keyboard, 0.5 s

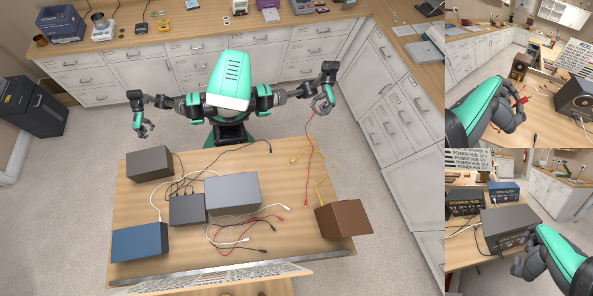R -455 955 547, 42 87 -24, -48 0 -88, 14, tips 17 27 106, 18 67 108, 6 43 74, -10 40 66, -21 39 60. L 395 805 549, -63 62 -47, -61 -2 79, 1, tips 19 -35 106, 19 -56 108, 7 -46 61, -10 -44 55, -23 -43 50. Base. Camera 1110, -5 90 43, 100 5 0

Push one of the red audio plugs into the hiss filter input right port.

L> a1 s2 x1 thumb 0 3 3 index -1 -2 2 middle 0 0 2 ring 0 0 2
